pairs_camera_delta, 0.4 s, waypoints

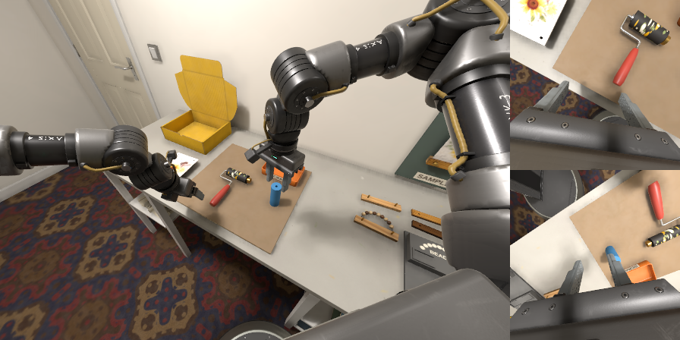R 64 34 531, -1 72 69, -70 -50 51, 45. L -232 82 638, 9 38 92, 98 15 -16, 92. Base. Head -16 44. Camera 1414, 0 -72 -69

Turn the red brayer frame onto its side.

R: position x=+46 y=-29 z=+50 rotation rx=+0.3 ry=+13.4 rz=+12.6 | L: position x=+98 y=-36 z=+65 rotation rx=+0.8 ry=+12.3 rz=+11.6 | base forward=+0 left=+0 turn_left=+0.0
